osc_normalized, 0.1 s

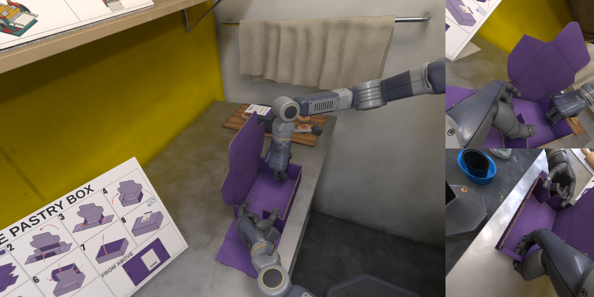R 475 -124 31, -1 -39 -92, 4 92 -39, 7, tips 15 35 122, 22 56 122, 6 59 123, -10 43 56, -22 42 51. L 482 81 62, 3 -97 -24, -100 -3 3, 48, tips 22 -3 125, 18 -88 126, 6 -43 73, -10 -41 65, -21 -39 59. Base. Camera 295 493 640, 45 -65 -61, -87 -49 -12

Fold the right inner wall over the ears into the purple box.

[-0.001, -0.001, 0.019, 0.086, -0.003, 0.002, 0.79, 0.000, -0.019, 0.003, 0.001, 0.011, 0.002, 0.000, 0.011, -0.001, 0.000, 0.000, 0.000, 0.000, 0.000, 0.000, 0.003, 0.004, 0.003, 0.000, 0.000, 0.000, 0.00, 0.000, 0.000, 0.000, 0.000, 0.000, 0.000, 0.000, 0.000, 0.000, 0.000, 0.000, 0.000, 0.000, 0.000, 0.000, 0.000, 0.000, 0.000]
